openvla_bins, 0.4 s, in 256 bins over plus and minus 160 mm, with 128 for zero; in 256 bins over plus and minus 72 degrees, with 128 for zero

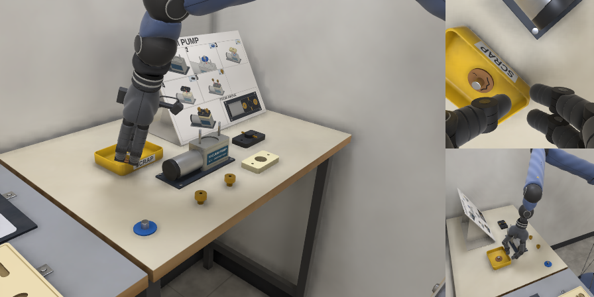R -213 4 861, -33 75 57, 2 61 -79, 18, tips 0 -21 176, 15 20 178, -15 19 178. Base. Camera 444, 5 -91 -42

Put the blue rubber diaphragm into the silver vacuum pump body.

146 152 80 141 111 134 31 128 127 128 128 128 128 128 129 128 128 128 128
